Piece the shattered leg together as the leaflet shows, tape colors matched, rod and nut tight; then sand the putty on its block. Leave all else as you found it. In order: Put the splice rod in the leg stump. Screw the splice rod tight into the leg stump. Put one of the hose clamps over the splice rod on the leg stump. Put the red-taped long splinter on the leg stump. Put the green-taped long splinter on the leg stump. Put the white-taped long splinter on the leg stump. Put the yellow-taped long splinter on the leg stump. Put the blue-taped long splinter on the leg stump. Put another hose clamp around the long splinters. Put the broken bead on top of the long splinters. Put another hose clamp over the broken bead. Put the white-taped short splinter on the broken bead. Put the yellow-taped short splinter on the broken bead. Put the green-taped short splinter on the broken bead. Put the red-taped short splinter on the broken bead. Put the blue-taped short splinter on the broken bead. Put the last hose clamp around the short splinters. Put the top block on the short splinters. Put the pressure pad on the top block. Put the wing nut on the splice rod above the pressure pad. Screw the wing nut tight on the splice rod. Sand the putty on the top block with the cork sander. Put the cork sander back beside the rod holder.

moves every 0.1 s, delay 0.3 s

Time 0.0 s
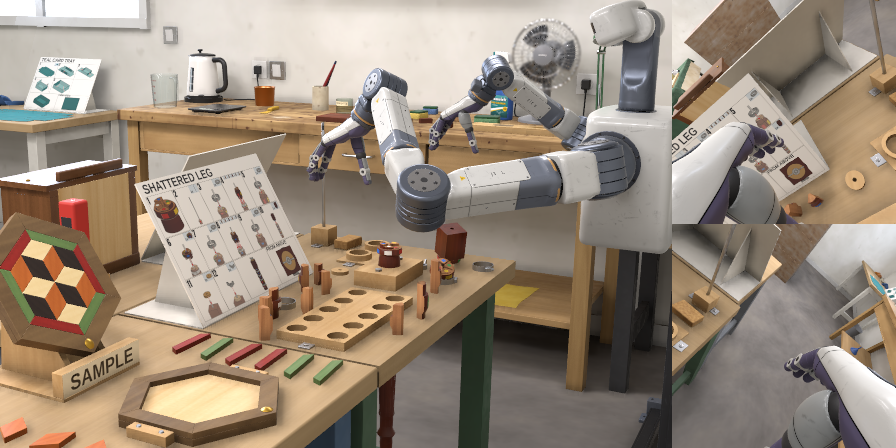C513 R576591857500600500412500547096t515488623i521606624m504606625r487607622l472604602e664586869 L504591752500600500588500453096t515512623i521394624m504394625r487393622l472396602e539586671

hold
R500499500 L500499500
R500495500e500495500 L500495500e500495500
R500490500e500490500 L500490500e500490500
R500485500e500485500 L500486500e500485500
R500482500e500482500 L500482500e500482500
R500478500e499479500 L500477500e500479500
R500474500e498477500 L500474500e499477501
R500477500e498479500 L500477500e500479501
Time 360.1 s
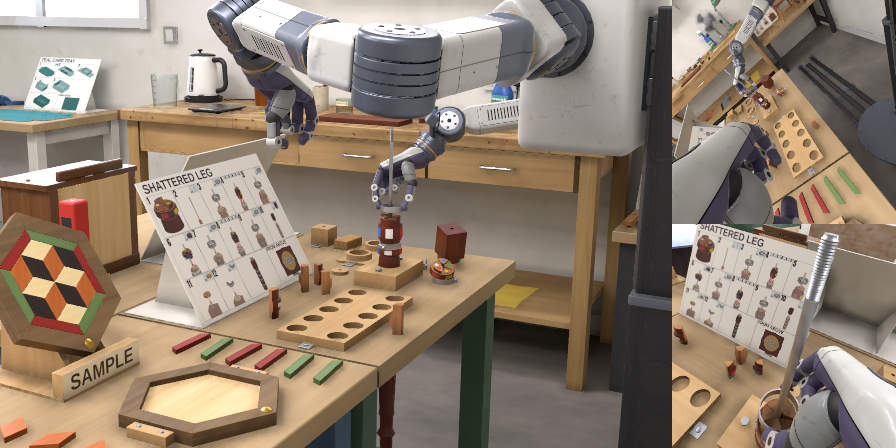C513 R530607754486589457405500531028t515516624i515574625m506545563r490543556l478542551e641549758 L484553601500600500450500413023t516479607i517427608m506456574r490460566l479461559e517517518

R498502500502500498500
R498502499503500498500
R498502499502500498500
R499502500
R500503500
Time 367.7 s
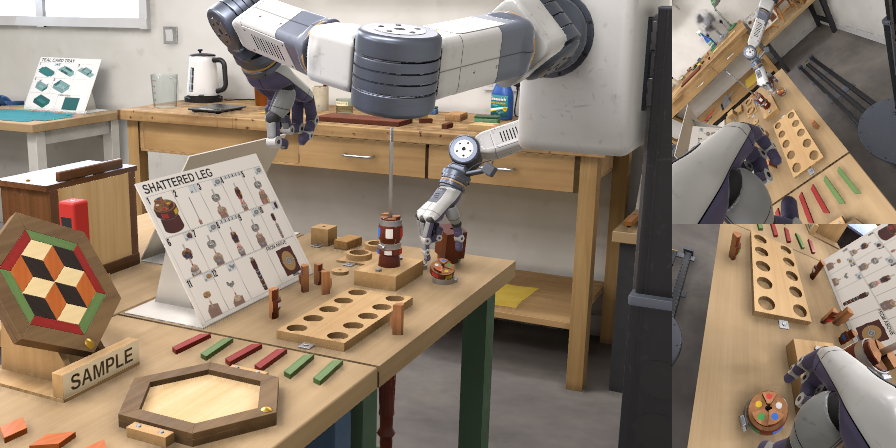C513 R559632751515599498415512449048t515504624i515590626m506544574r490540566l479539559e645550756 L484553601500600500450500413023t516479607i517427608m506456574r490460566l479461559e517517518

R499510500501500498500t501509500i501493500m500500499r500500499l500501499
R499513500501501497500t500503500i500498500m500500501r499500500l500501500
R500513500501501497500t500498500m500500501l500500501
R500511500r500500501
R500509500e496502500
R500507500
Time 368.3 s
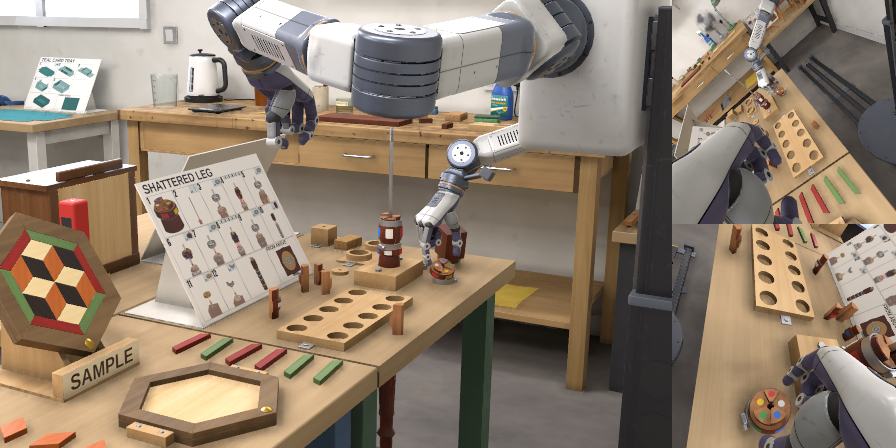C513 R559636751518598499415515450040t515510624i515586626m506544574r490540566l479539559e643553755 L484553601500600500450500413023t516479607i517427608m506456574r490460566l479461559e517517518

R500507500
R500506499
R500505500
R500503500
hold
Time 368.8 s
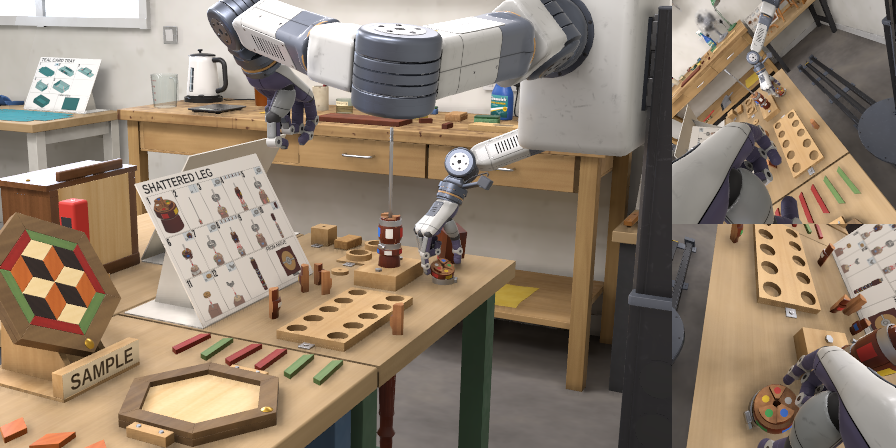C513 R559640751519598499415516450044t515506624i515587626m506544575r490540566l479539560e642554754 L484553601500600500450500413023t516479607i517427608m506456574r490460566l479461559e517517518

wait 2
Rt500506500i500496500
hold
Ri500496500
Rt500504500i500496500
Ri500495500
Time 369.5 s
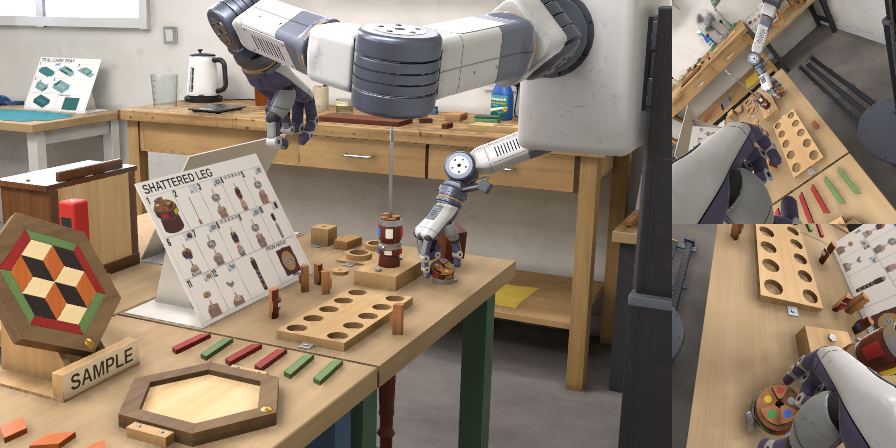C513 R559641751519598499415516450043t515507624i515586626m506544575r490540566l479539560e641555754 L484553601500600500450500413023t516479607i517427608m506456574r490460566l479461559e517517518

Rt500503500i500495500
Rt500499500i500499500
Rt501506499i501494499m500500499r500500499l500500499
Rt501514498i501487498m500500497r500500497l501500497
Rt501518498i502484498
Rm500500497r500500497l501501497
Rt501518497i502482497m500500497r500500497l501500497
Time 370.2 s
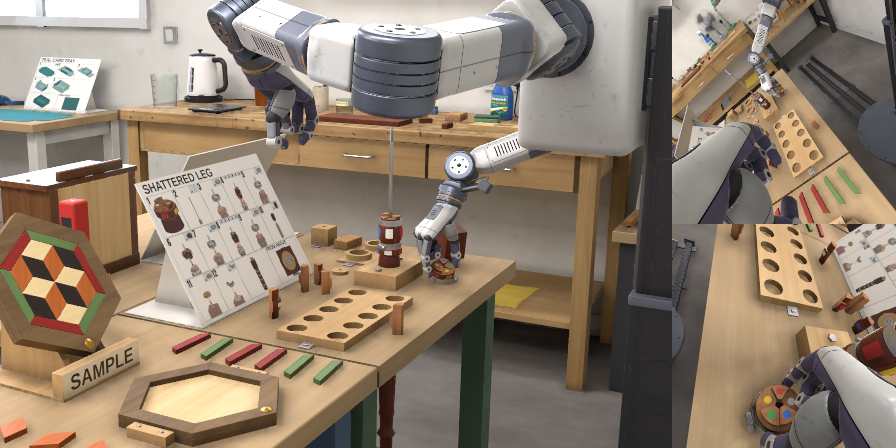C513 R559641751519598499415516450034t515513624i515580625m506544574r490540566l479539560e641555754 L484553601500600500450500413023t516479607i517427608m506456574r490460566l479461559e517517518

Rm500500497r500500497l500500498
Rm500500497r500500497l500500498
hold
Rt501518498m500500497r500501497l500501498
R500496500
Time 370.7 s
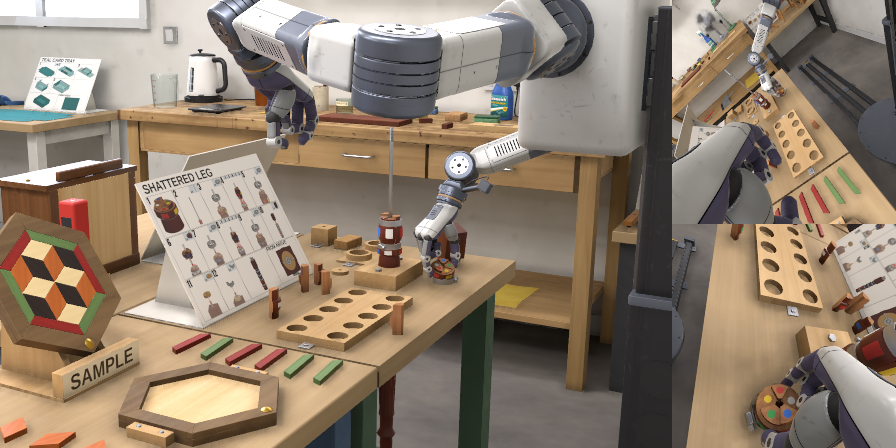C513 R559641751519598499415516450032t515515624i516579625m506544569r490540561l479539555e641555754 L484553601500600500450500413023t516479607i517427608m506456574r490460566l479461559e517517518

R500492499m500500497r500501498l500501498
R500490498
R501490497m500501498r499501498l500501499
R501491498
R500493499
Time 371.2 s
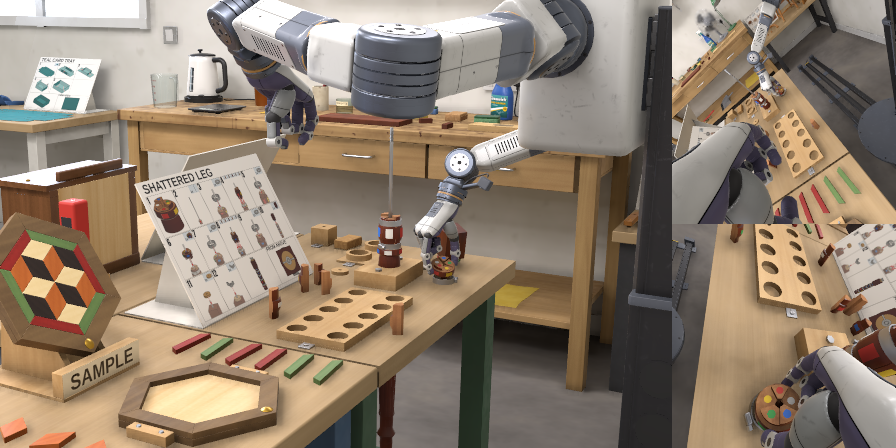C513 R559639750519598499415516450032t515515624i515579625m506544564r491541557l479541552e642554755 L484553601500600500450500413023t516479607i517427608m506456574r490460566l479461559e517517518

hold
hold
hold
R500493500499503499500
R500485500499506499500
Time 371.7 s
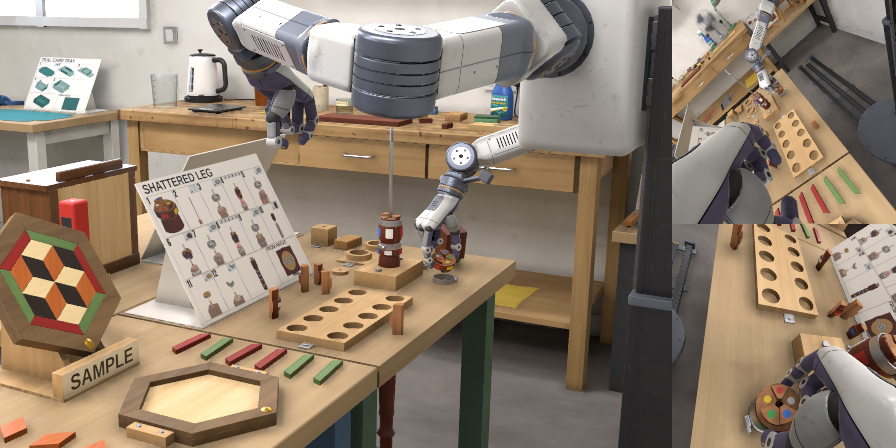C513 R559636750519598499415516450032t515515625i515579625m506545563r490542556l478541551e643552755 L484553601500600500450500413023t516479607i517427608m506456574r490460566l479461559e517517518

R499479501498509500500
R499476501497511500500
R496467502496514500500
R494459502495518500500
R493453502495521501500
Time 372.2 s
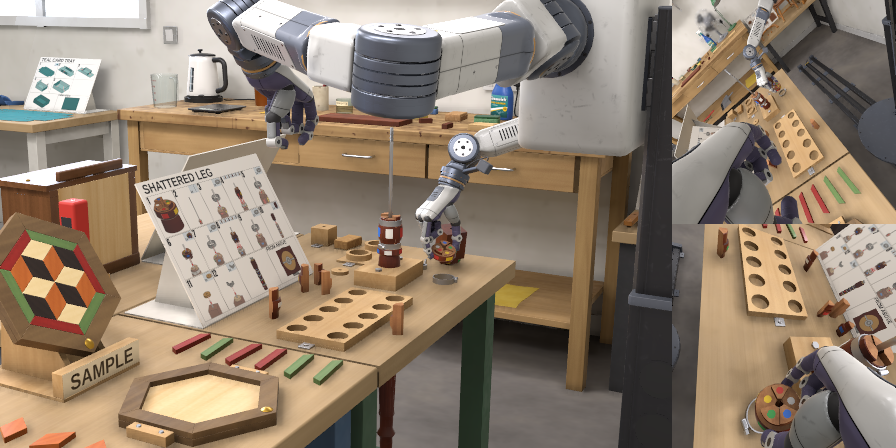C513 R559629750519598495410516459032t515515625i515579625m506545563r490542556l478541551e645549756 L484553601500600500450500413023t516479607i517427608m506456574r490460566l479461559e517517518

R492450502495522501500
R492448502494523502500
R492448502494523502500
R493449502495523502500
R493449503495523503500
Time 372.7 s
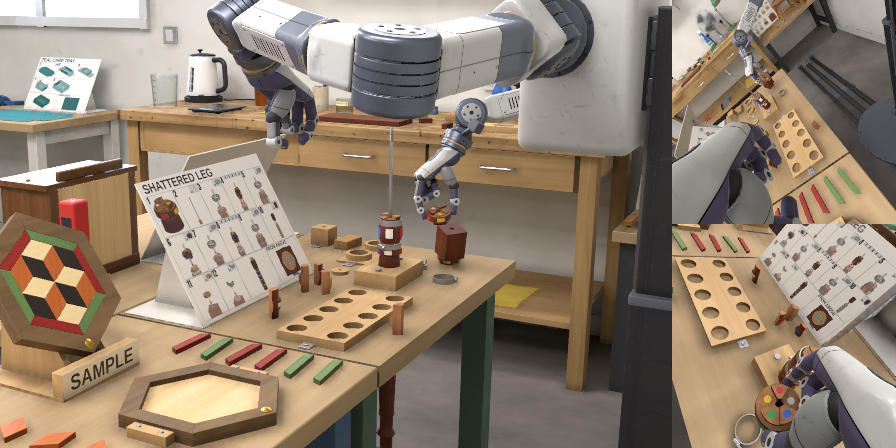C513 R555607751514597482401512490032t515515625i515579625m506545563r490542556l478541551e650537760 L484553601500600500450500413023t516479607i517427608m506456574r490460566l479461559e517517518

R493449502495523503500
R493450502495522504500
R492449501495522504500
R492449501496523504500
R493449501496523504500
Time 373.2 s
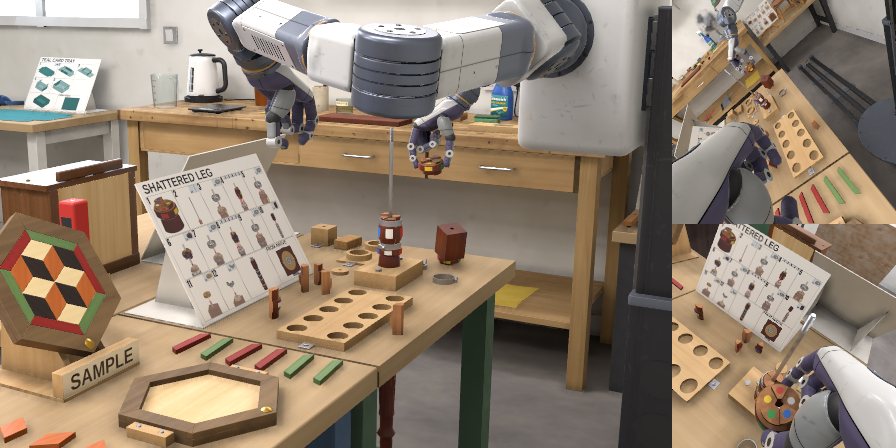C513 R551580751499595470405508530032t515515625i515579625m506545563r490542556l478541551e656519762 L484553601500600500450500413023t516479607i517427608m506456574r490460566l479461559e517517518

R492451501496523505500
R487458502497523505500t502518497i501482497m500500499r500501500
R482468503498523505500
R476487504498521505500e466562508
R471502505498519505500e458558505
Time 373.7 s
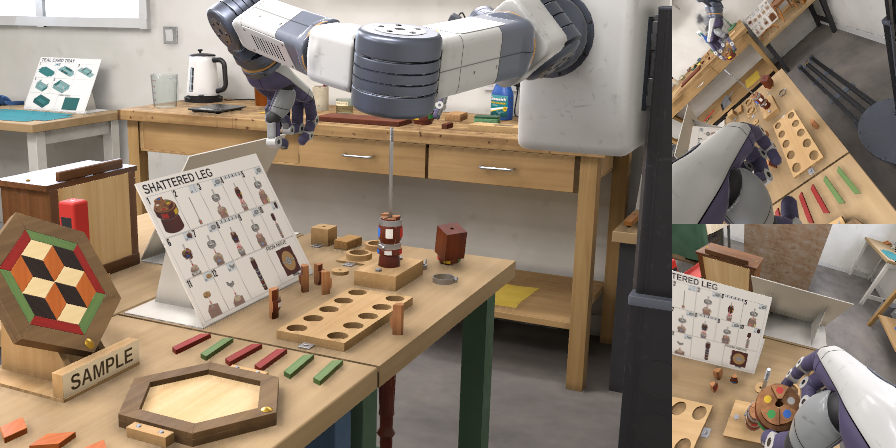C513 R546554752478592469424504565032t515515625i515579625m506545563r490542556l478541551e659506761 L484553601500600500450500413023t516479607i517427608m506456574r490460566l479461559e517517518

R473511503499515503500
R479513501500511502500
R488515500500506501500
R494515500
R498513500
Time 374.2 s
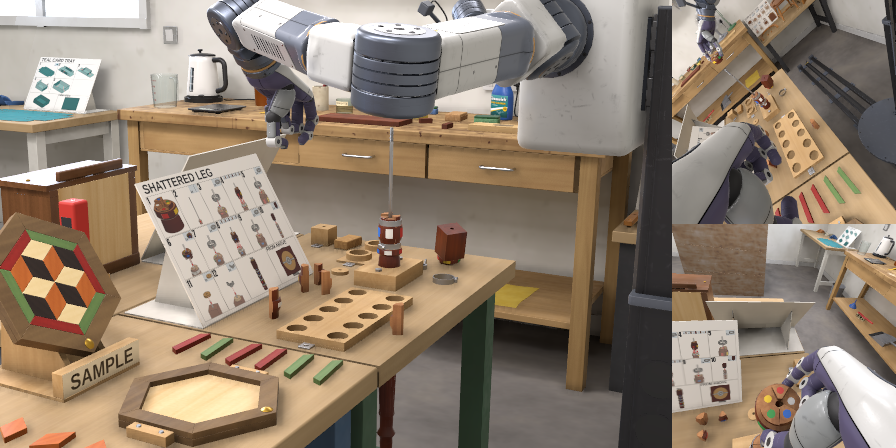C513 R533550754462589476449501586032t516515624i515579625m506545562r490543556l478541551e643532764 L484553601500600500450500413023t516479607i517427608m506456574r490460566l479461559e517517518

R499510500
hold
hold
hold
R501502500
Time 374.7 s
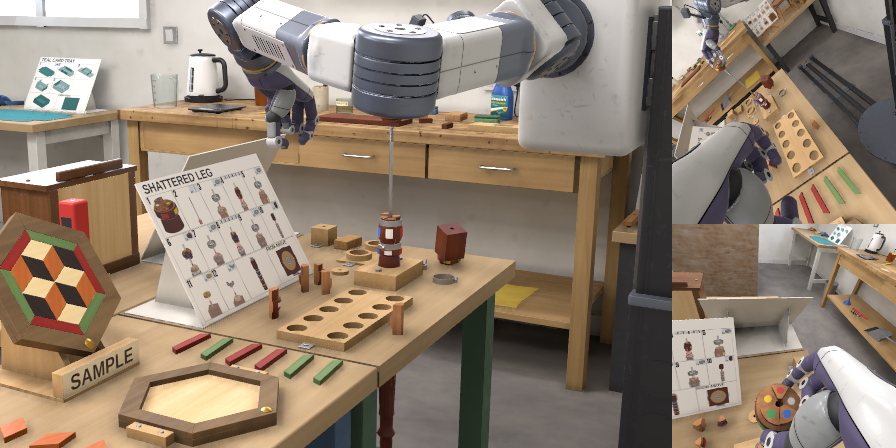C513 R531557754461589477452501588032t516515624i515579625m506545562r490543556l478541551e639538763 L484553601500600500450500413023t516479607i517427608m506456574r490460566l479461559e517517518

R501503501
R501503501
R500502500501499501500
R500502500
R500502500500500500500
R500502500t500518497
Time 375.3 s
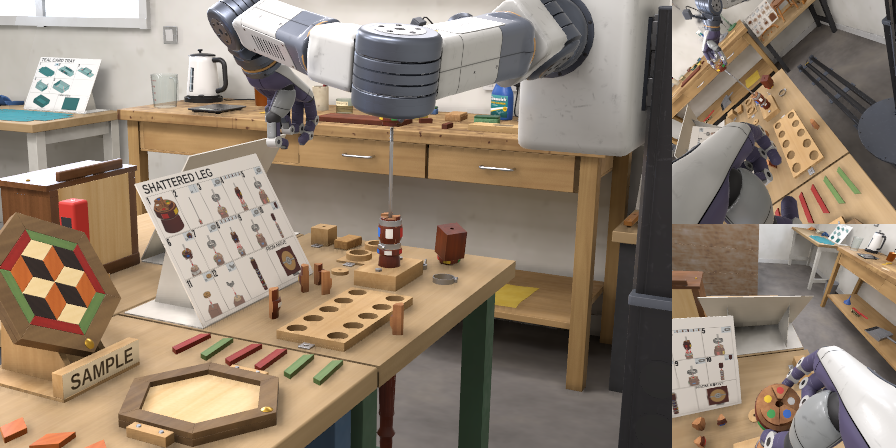C513 R531558754461589477452501588032t516515624i515579625m506545562r490543556l478541551e640538763 L484553601500600500450500413023t516479607i517427608m506456574r490460566l479461559e517517518

R500503500
R500503500
R500503500
R500503500
R500503500
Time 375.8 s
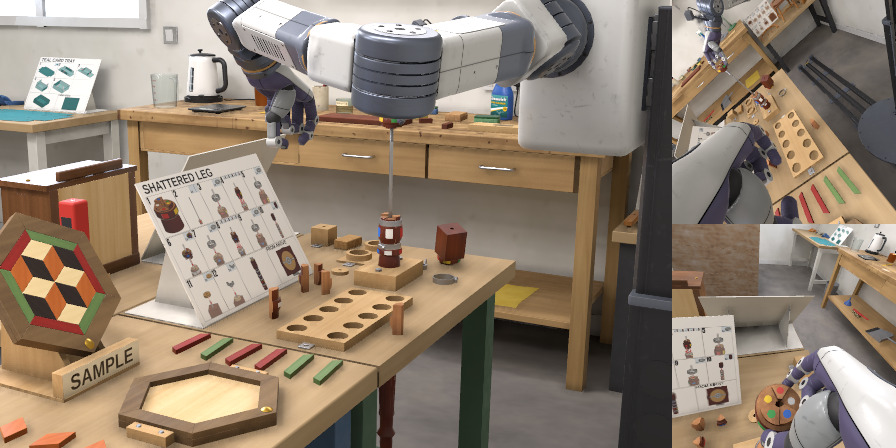C513 R531559754460589478452501588032t515515624i515579625m506545562r490543556l478541551e641538763 L484553601500600500450500413023t516479607i517427608m506456574r490460566l479461559e517517518

R500503500
R500503500
R500503500
R500503500
hold
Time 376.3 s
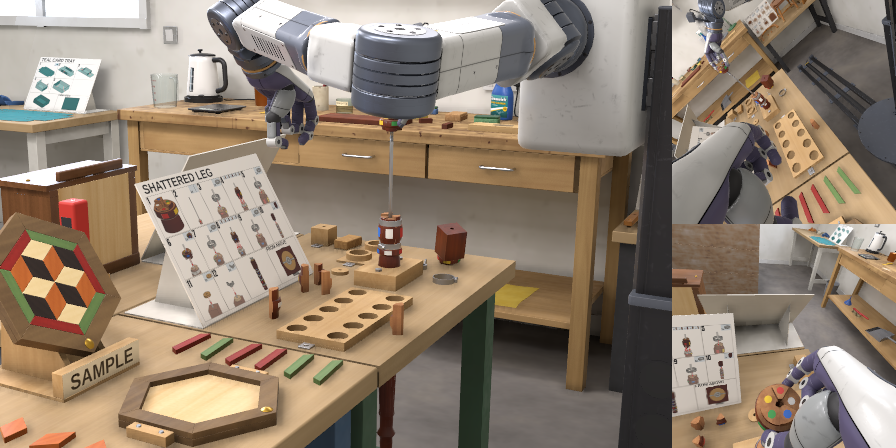C513 R531560754460589478452501588032t515515624i515579625m506545562r490543556l478541551e641538763 L484553601500600500450500413023t516479607i517427608m506456574r490460566l479461559e517517518

hold
hold
R501507500
R501516500
R500525500
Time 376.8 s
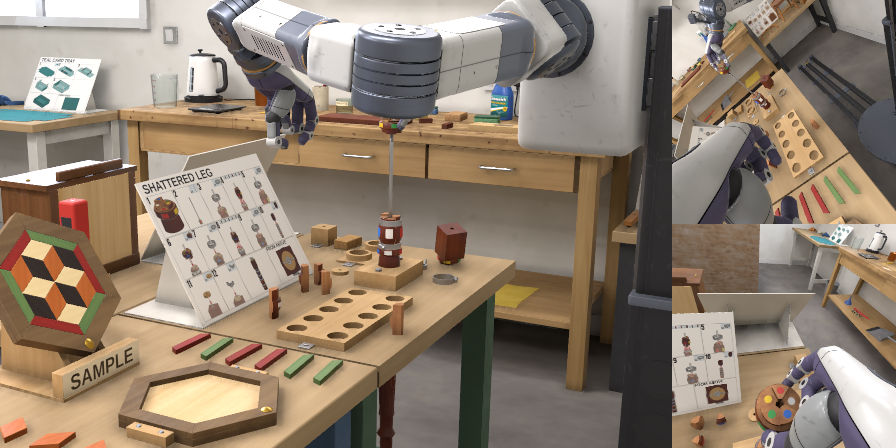C513 R531561754460589478452501588032t515515624i515579625m506545562r490543556l478541551e641538762 L484553601500600500450500413023t516479607i517427608m506456574r490460566l479461559e517517518

R500530500
R500532500
R500533500
R500533500
R500533500
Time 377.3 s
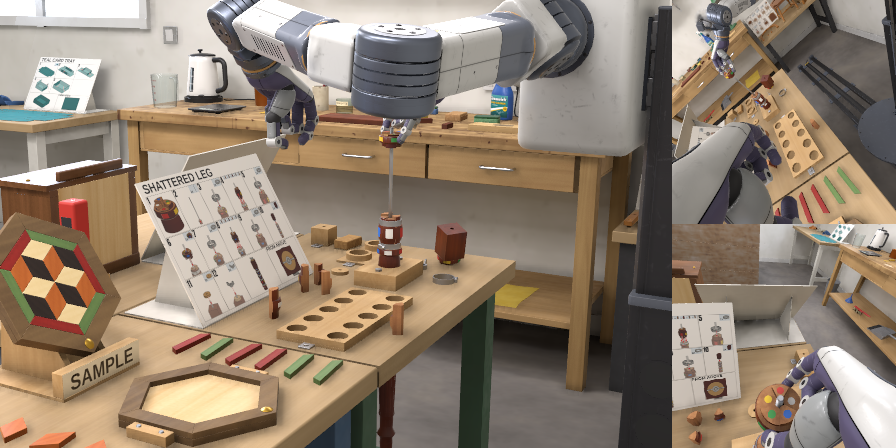C513 R531571754461589477452501588032t515515624i515579625m506545562r490543556l478541551e643541761 L484553601500600500450500413023t516479607i517427608m506456574r490460566l479461559e517517518

R500532500
R500533500e502511494
R501532500e501510494
R500530500
R500525500
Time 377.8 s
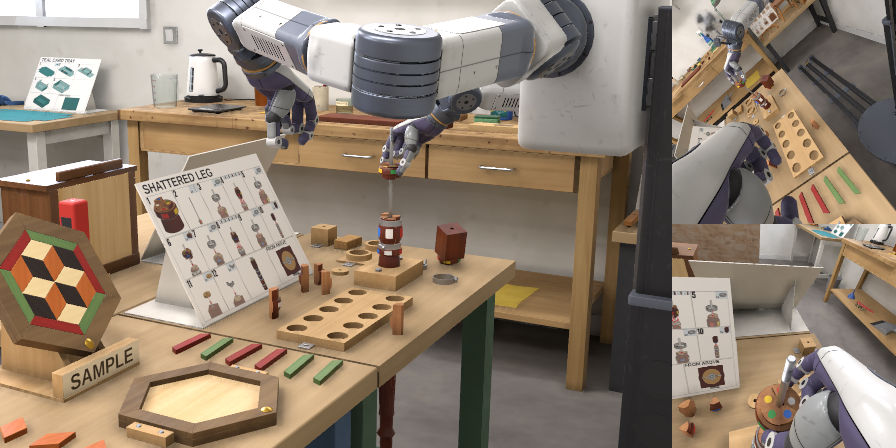C513 R531588754461589477452501588032t515515624i515579625m506545562r490543556l478541551e645548757 L484553601500600500450500413023t516479607i517427608m506456574r490460566l479461559e517517518

R500521500
R500515500
R501511500
R500505500
hold
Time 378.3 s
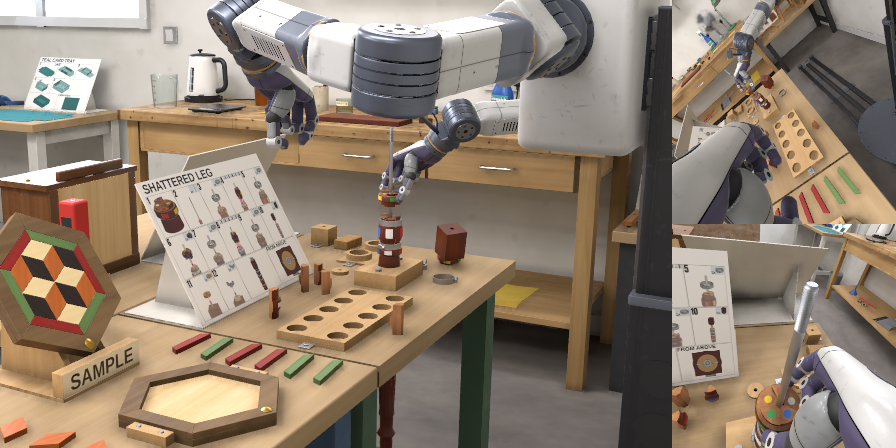C513 R531602754460589477452501588032t515515624i515579625m506545562r490543556l478541551e645553754 L484553601500600500450500413023t516479607i517427608m506456574r490460566l479461559e517517518

R500500500
hold
hold
R500500500500501500500
R500501500500502500500
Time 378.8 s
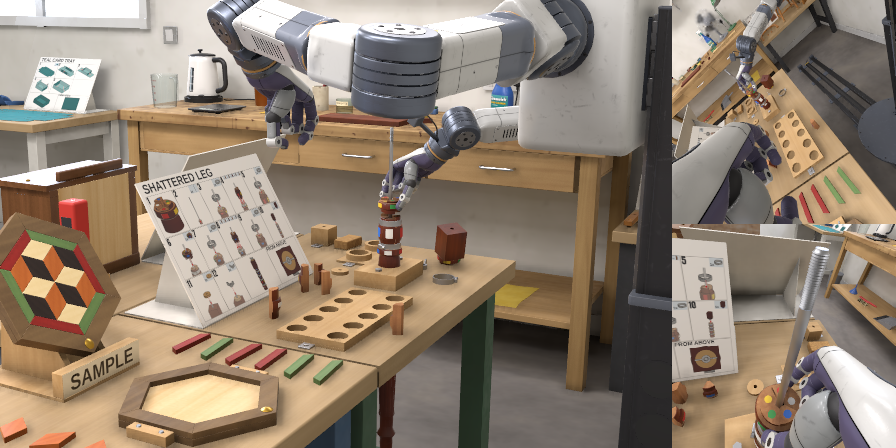C513 R531605754460589478452501588032t515515624i515579625m506545562r490543556l478541551e645554753 L484553601500600500450500413023t516479607i517427608m506456574r490460566l479461559e517517518

R500501500500502500500
R500501500500502500500
R500501500500502500500
R500502500500502499500
R500502500
R500502500
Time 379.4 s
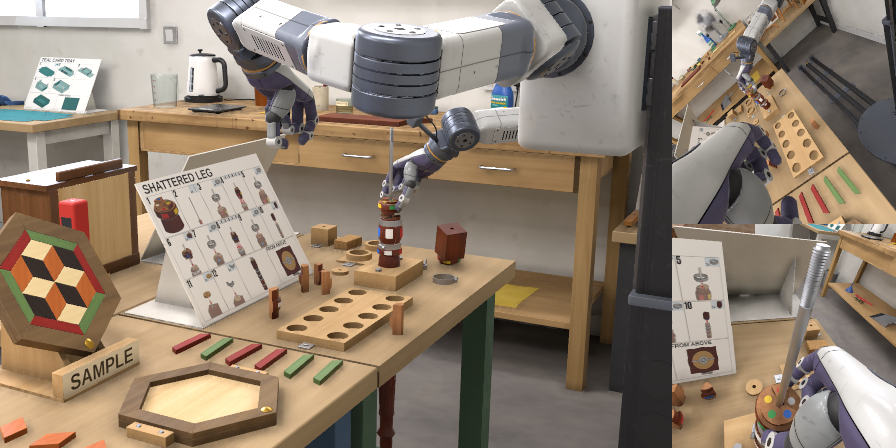C513 R531606754460589479454501589032t515515624i515579625m506545562r490543556l478541551e645556753 L484553601500600500450500413023t516479607i517427608m506456574r490460566l479461559e517517518

R500501500500497500500
R499501500500494500500
R499501501
R499502500500498500500
R500502500500498500500
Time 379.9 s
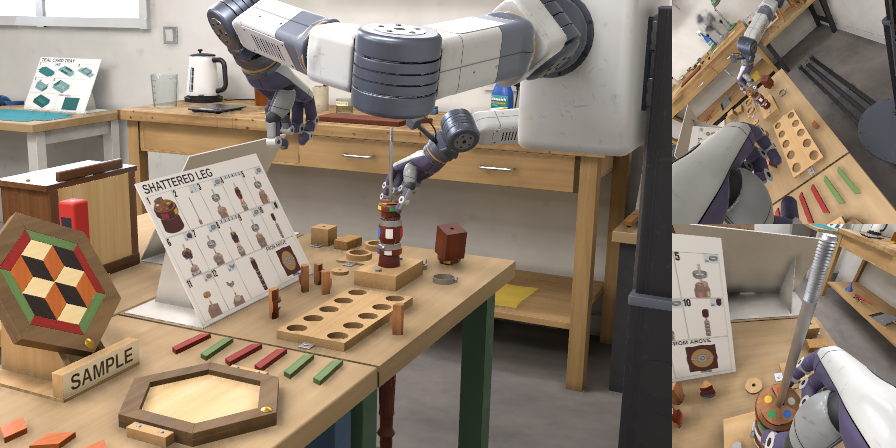C513 R531606754461589478453501588032t515515624i515579625m506545562r490543556l478541551e644556752 L484553601500600500450500413023t516479607i517427608m506456574r490460566l479461559e517517518

R501502500
R501501501500498500500
R501502500
R500502500500501500500
R500502500500503500500
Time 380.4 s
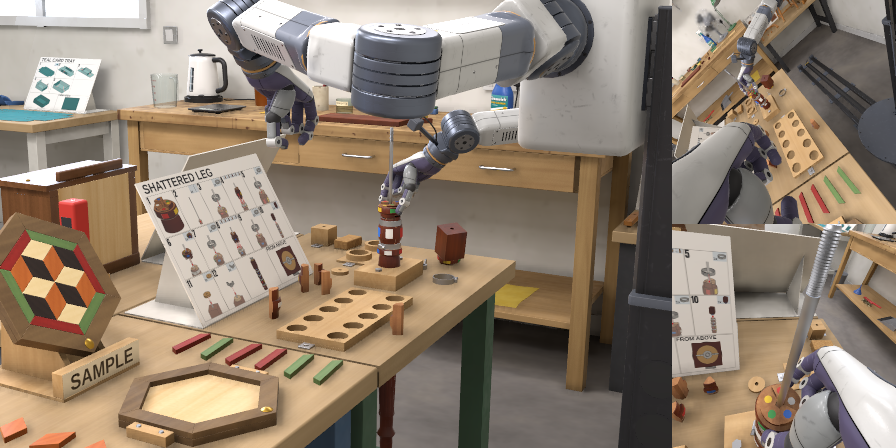C513 R531608754462589476449501586032t515515624i515579625m506545562r490543556l478541551e644555753 L484553601500600500450500413023t516479607i517427608m506456574r490460566l479461559e517517518

R500501500500503500500
R500501500500502500500
hold
R500501500500501500500
hold
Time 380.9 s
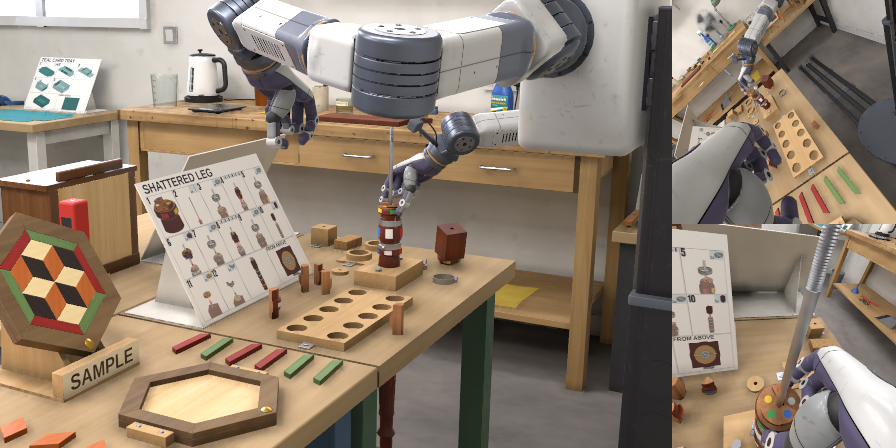C513 R531608754461589477451501587032t515515624i515579625m506545562r490543556l478541551e644556753 L484553601500600500450500413023t516479607i517427608m506456574r490460566l479461559e517517518

hold
Rt500514498i502486499
Rt500505500i501495500
Rt500499500i500501500
Rt500497500i499503500
Rt500495500i499505500
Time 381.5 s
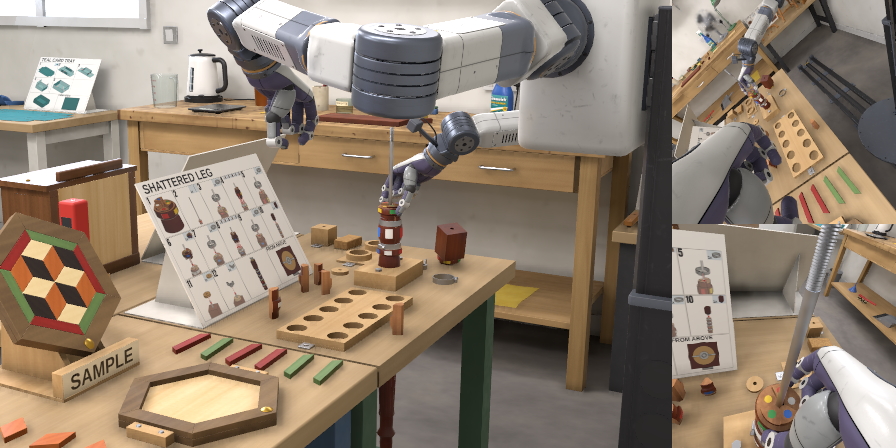C513 R531608754461589478452501588032t515515624i515580626m506545562r490543556l478541551e644556752 L484553601500600500450500413023t516479607i517427608m506456574r490460566l479461559e517517518

Rt500489500i500510500m500499505r500499502l500499502
Rt500491500i500507500m500499506r500498506l501498505
Rt500495500m500501507r500500505l500499504
Rm500500506r500499503
Rm500500505r500500502l500500502
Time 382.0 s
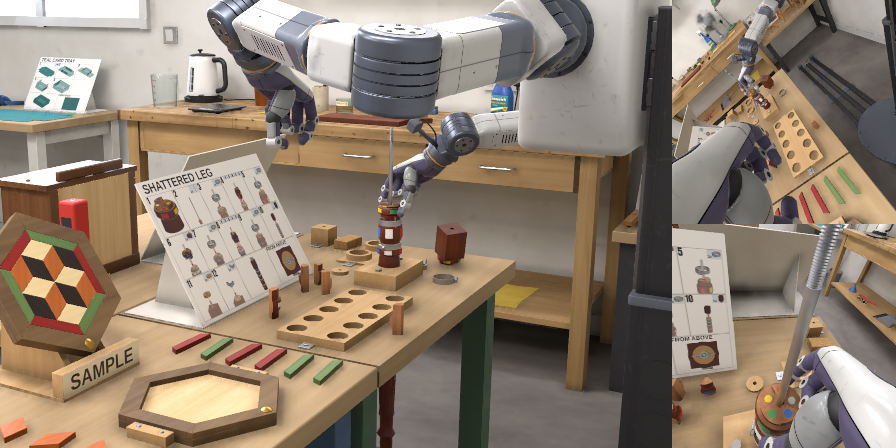C513 R531608754461589478452501588045t515506625i514588626m506544565r490542558l478541552e644556752 L484553601500600500450500413023t516479607i517427608m506456574r490460566l479461559e517517518

Rr500500502
Rm500500502r500500502
Rr500500502l500500502
Rr500500502
R502497501r500499502l501500502
R506493503t501506500i501494500m500500499r500499500l501500500
R512489507500499500500t501501500i501499500m500499500r500500501l501500501
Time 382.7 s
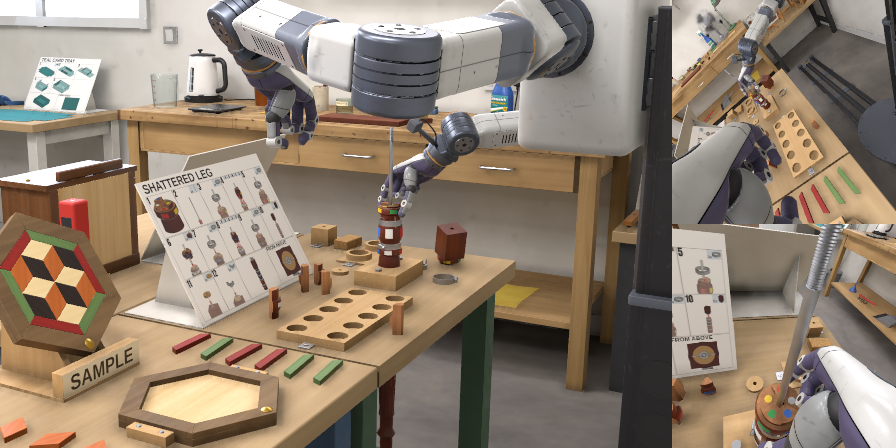C513 R531608754461589478452501588049t515503625i514590626m506544574r490541564l478540558e644556752 L484553601500600500450500413023t516479607i517427608m506456574r490460566l479461559e517517518

R519487510t501507500i501493500m500500499r500500499l500500499
R525495509500499501500t500499500i500501500m500500501r500500501l500500501
R531511503500498501500t500505500i500494500m500500499r500500499l500500499e524473504
R534526497500498500500t499499500i499502500m500500501r500500501l500500501
R533537491500498500500
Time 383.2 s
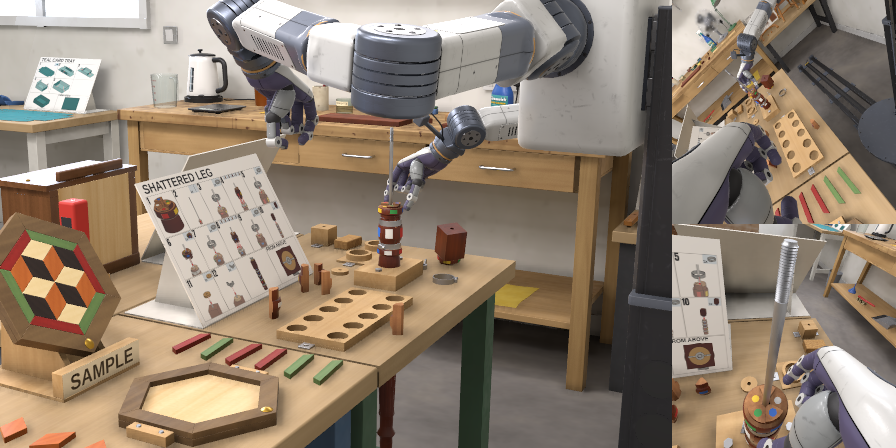C513 R535604757461589478452501587043t516507625i515586626m506543574r490540566l479539559e649550755 L484553601500600500450500413023t516479607i517427608m506456574r490460566l479461559e517517518

R529541488500498500500
R526539488
R523534489500499500500
R519530491500499500500
R513526494
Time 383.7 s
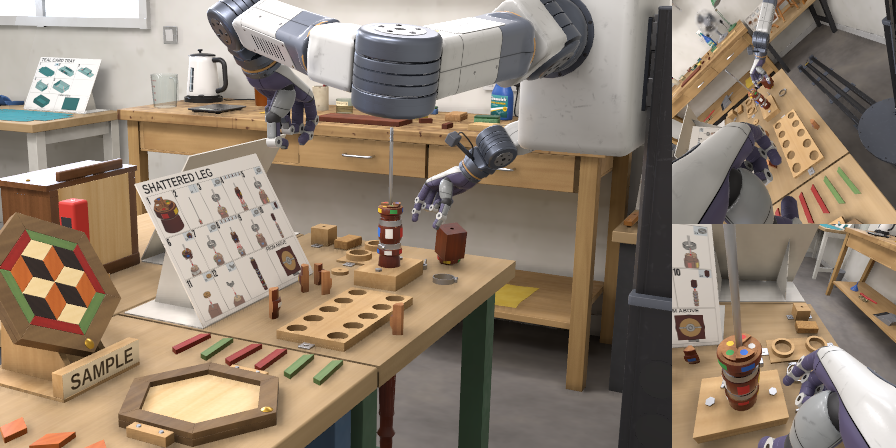C513 R553620754461589476448500586042t515508625i515586626m506544574r490540566l478539560e661545751 L484553601500600500450500413023t516479607i517427608m506456574r490460566l479461559e517517518

R508522497501499500500e503511491
R504518498
R501513499500500500500
R500507500
hold
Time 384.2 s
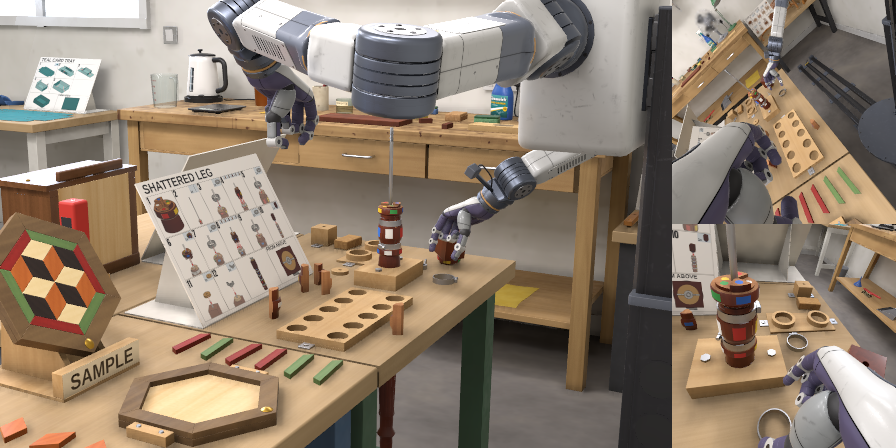C513 R560633751462589476447500585042t515508625i515586626m506544574r490540566l478539560e665551746 L484553601500600500450500413023t516479607i517427608m506456574r490460566l479461559e517517518

hold
hold
R500505500t500501500i500499500
R500511500t501507500i501493500m500500498r500500498l501500498
R500514500t501502500i501498500m500500499r500500499l501500500
R500513500t501508499i501492499m500500498r500500498l500500498
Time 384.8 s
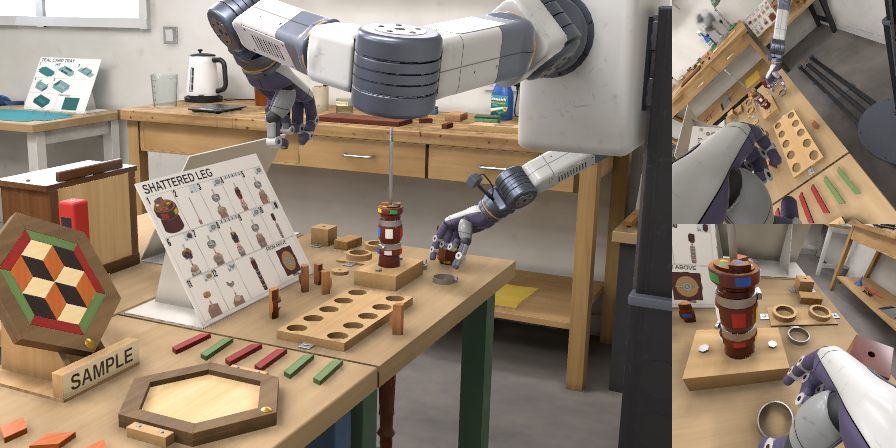C513 R560636751461589476447500585042t515508625i515586626m506544574r490540566l478539560e664553744 L484553601500600500450500413023t516479607i517427608m506456574r490460566l479461559e517517518

R501511500t500497500i500503500m500500501r500500501l500500501
R500509500
R500508500
R500507500
R500506500
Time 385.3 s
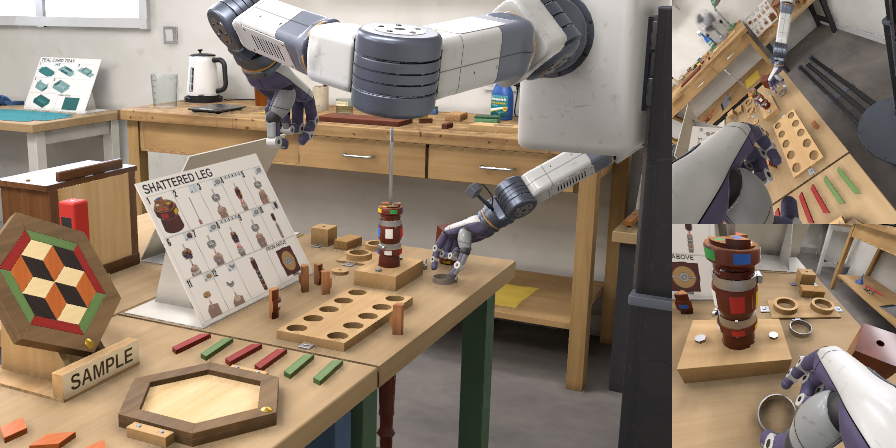C513 R561642751462589476447500585033t516514624i516580625m506544573r490540565l479539559e664557742 L484553601500600500450500413023t516479607i517427608m506456574r490460566l479461559e517517518

R500505500
R500503500
hold
hold
Rt500504500i500496500
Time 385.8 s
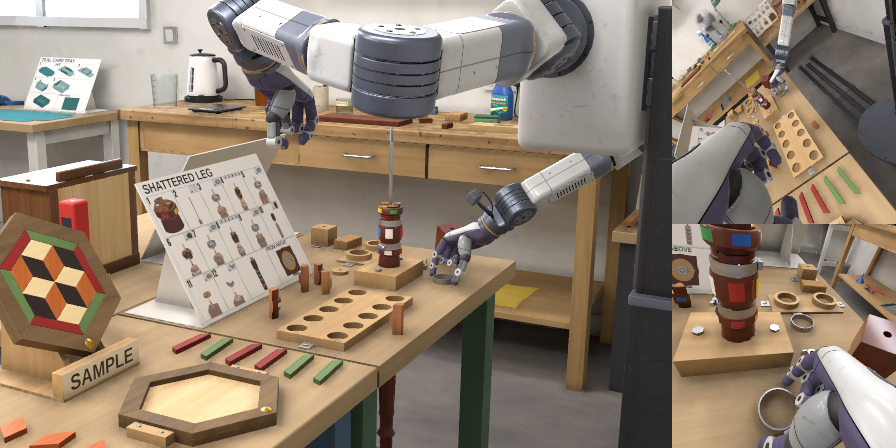C513 R561646751461589476447500585040t515509625i515585626m506544574r490540566l479539560e663560740 L484553601500600500450500413023t516479607i517427608m506456574r490460566l479461559e517517518

hold
Rt499504500i500496500
Rt499503500i500495500
Rt499503500
Rt499503500i500495500
Rt499504500i500494500
